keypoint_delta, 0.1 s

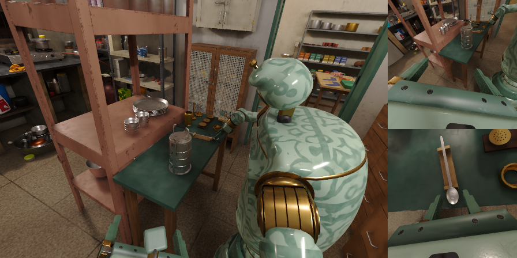R 196 638 1040, -54 82 20, 34 -1 94, 50. L -65 350 208, -19 39 90, 92 38 3, 110. Base. Camera 689, 3 50 87, 100 -6 0

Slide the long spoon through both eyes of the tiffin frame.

R493514500500500500500500500 L500500500 B500500500
